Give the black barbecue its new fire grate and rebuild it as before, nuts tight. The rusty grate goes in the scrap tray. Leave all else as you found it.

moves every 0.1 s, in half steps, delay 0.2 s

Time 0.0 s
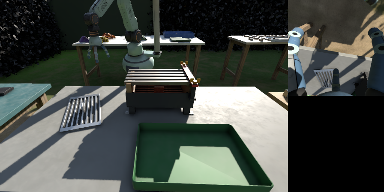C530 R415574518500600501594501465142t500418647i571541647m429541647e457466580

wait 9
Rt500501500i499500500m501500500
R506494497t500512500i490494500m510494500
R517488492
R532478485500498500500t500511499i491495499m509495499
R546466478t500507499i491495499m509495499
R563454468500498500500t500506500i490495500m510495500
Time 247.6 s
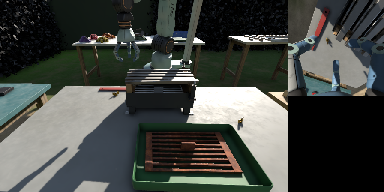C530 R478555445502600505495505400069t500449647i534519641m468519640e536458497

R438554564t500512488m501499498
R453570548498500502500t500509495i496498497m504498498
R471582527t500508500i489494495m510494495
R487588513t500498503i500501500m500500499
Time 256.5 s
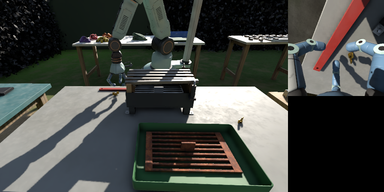C530 R459603465500600500496500400048t500468634i527516632m473516633e505467479

Rt500495504i505503506m495503506
Rt500481511i519510513m481511513
Rt500463513i529516514m470517514
Rt500462509i534519509m466519509
Rt500470502
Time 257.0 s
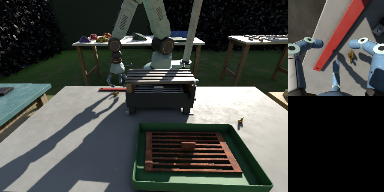C530 R459603465500600500496500400072t500456642i538522642m462522642e505467479

Rt500483498i516509499m484509499
Rt500492498
hold
Rt500505500i495497499m504497499
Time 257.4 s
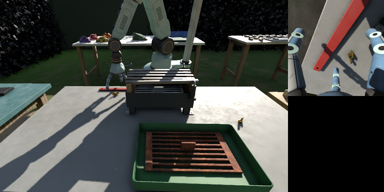C530 R459603465500600500496500400142t500419647i569540647m431540647e505467479

R500494500t500515500i490494500m510494500
R500484500i490495500
R500470500t500510499i491495499m509495499
R500456500t500505500i491495500m509495500
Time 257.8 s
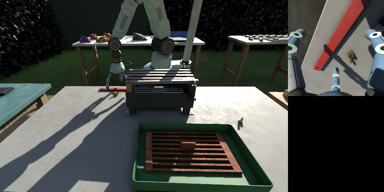C530 R459602465500600500496500400129t500428647i563536647m436536647e505467479

R500442500t500504500i491494500m510495500
R500432500t500504500i490494500m510494500
R500430500t500506500i490494500m510494500
R500428498t500507500i490495500m510494500
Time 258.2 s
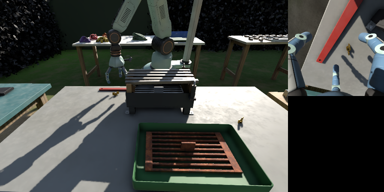C530 R459593465500600500496500400110t500435647i554531647m446531647e512464483

R502426496t500508500i490494500m510494500
R507424495t500508500i490494500m510494500
R513426487t500508500i490494500m510494500
R520430478502500500500t500509500i489494500m511494500
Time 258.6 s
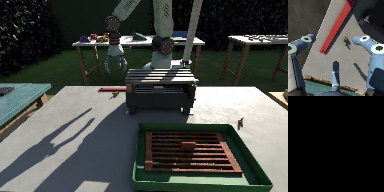C530 R459575465500600500496500400084t500445647i541523647m459524647e523460489

R529444469t500511500i489494500m511494500
R538462459502500498500t500512500i490494500m511494500
R549476448504500498500t500512500i495497500m505497500
R558482439504500498500t500512500i496498500m504498500
